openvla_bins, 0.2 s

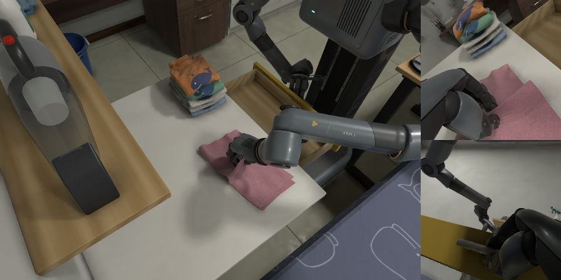R 336 -150 1114, -23 95 -23, -30 -29 -91, 0, tips 17 43 122, 24 54 126, 6 50 122, -12 44 120. L 101 57 846, 0 56 83, 65 63 -43, 0, tips 18 -42 121, 25 -58 124, 6 -59 124, -13 -55 121. Base. Camera 1496, 0 -57 -82

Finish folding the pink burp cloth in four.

128 128 128 128 128 128 0 128 128 128 128 128 128 128 128 128 128 128 128 128 122 120 128 128 128 0 128 127 128 128 129 129 128 128 128 128 128 128 128 128 128
